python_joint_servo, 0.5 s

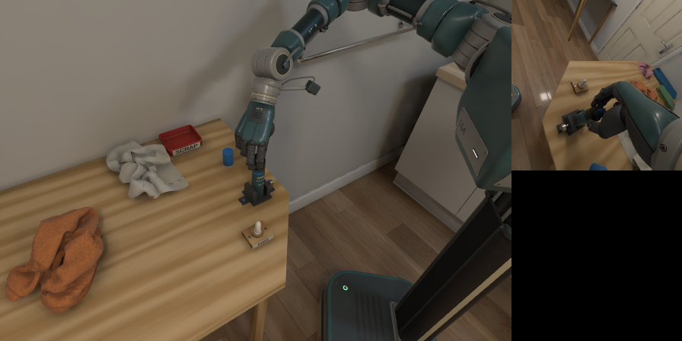R joints 99 45 -116 105 -67 37 145, 492 -48 931, 0 0 -100, 18 98 0, 26, tips 16 26 124, 24 67 125, 7 67 125, -10 40 66, -22 39 59. Torso joints 704. Base. Camera 435 525 1469, 8 -70 -71, -99 -15 4
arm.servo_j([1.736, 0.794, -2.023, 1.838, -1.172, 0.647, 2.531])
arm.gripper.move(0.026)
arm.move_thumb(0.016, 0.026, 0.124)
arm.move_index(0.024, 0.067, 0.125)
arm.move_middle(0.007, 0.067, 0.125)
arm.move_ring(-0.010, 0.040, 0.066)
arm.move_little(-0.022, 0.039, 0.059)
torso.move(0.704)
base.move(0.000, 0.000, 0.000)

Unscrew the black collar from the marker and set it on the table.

arm.servo_j([1.559, 0.543, -1.787, 1.408, -0.894, 1.399, 1.433])
arm.gripper.move(0.009)
arm.move_thumb(0.017, 0.051, 0.116)
arm.move_index(0.022, 0.054, 0.121)
arm.move_middle(0.005, 0.053, 0.120)
arm.move_ring(-0.010, 0.041, 0.060)
arm.move_little(-0.021, 0.040, 0.055)
